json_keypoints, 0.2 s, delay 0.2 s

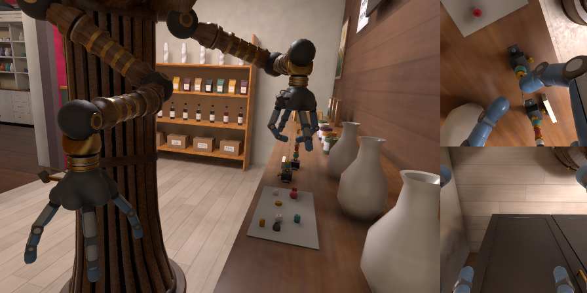R 571 -165 902, 0 0 -100, 0 100 0, 195, tips 0 -110 179, 109 0 179, 0 109 179, -109 0 179. L 541 459 1090, 0 0 -100, -43 -90 0, 26, tips 0 23 162, 145 0 158, 0 -23 163, -146 0 158. Base. Camera 1189 -189 1273, -84 49 -23, 49 87 5
{"right": {"points": [571.4, -164.8, 1021.7, 571.2, -272.8, 902.0, 571.1, -57.4, 901.5], "thumb": [0.0, -109.6, 178.9], "index": [109.4, 0.0, 179.0], "middle": [0.0, 109.4, 179.0], "ring": [-109.4, 0.0, 179.0]}, "left": {"points": [540.6, 458.4, 1209.9, 531.1, 438.0, 1089.8, 550.9, 479.5, 1090.0], "thumb": [0.0, 23.0, 162.4], "index": [145.2, 0.0, 158.1], "middle": [0.0, -22.6, 162.8], "ring": [-145.6, 0.0, 157.8]}, "base": [0.0, 0.0, 0.000]}

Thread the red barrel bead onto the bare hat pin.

{"right": {"points": [572.0, -164.9, 1021.4, 571.7, -272.8, 901.6, 571.5, -57.4, 901.2]}, "left": {"points": [577.0, 436.3, 1177.0, 560.9, 419.4, 1057.1, 592.2, 453.3, 1057.0], "thumb": [0.0, 23.1, 162.4], "index": [146.1, 0.0, 157.1], "middle": [0.0, -22.2, 162.7], "ring": [-145.8, 0.0, 157.7]}, "base": [0.0, -0.1, 0.000]}
